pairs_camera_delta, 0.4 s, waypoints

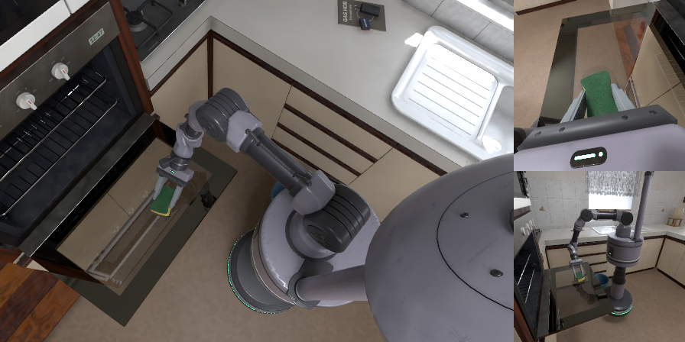R -322 101 1166, -41 82 39, -88 -47 6, 53. Camera 1939, 13 -36 -93

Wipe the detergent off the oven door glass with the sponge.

position x=+19 y=-39 z=+19 rotation rx=-0.1 ry=+1.0 rz=+2.7 grip=-2
